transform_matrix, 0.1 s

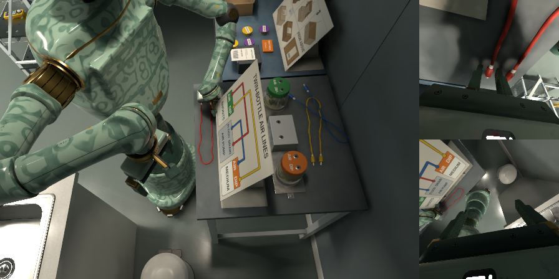R 372 -294 1321, 0 0 -100, 0 -100 0, 110. L 239 225 875, -18 35 -92, -89 -46 0, 28. Base. Camera 630 -444 1959, -25 39 -89, 89 45 -5
right matrix: 1.000 0.000 0.000 0.372 0.000 -1.000 0.000 -0.294 0.000 0.000 -1.000 1.321; gripper: 0.110
left matrix: 0.418 -0.890 -0.180 0.239 -0.819 -0.456 0.349 0.225 -0.393 0.002 -0.920 0.875; gripper: 0.028
base: 0.000 0.000 0.000

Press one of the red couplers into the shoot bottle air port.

right matrix: 1.000 0.000 -0.001 0.372 0.000 -1.000 0.000 -0.294 -0.001 0.000 -1.000 1.321
left matrix: 0.421 -0.890 -0.173 0.239 -0.820 -0.456 0.345 0.225 -0.386 -0.003 -0.922 0.872; gripper: 0.000
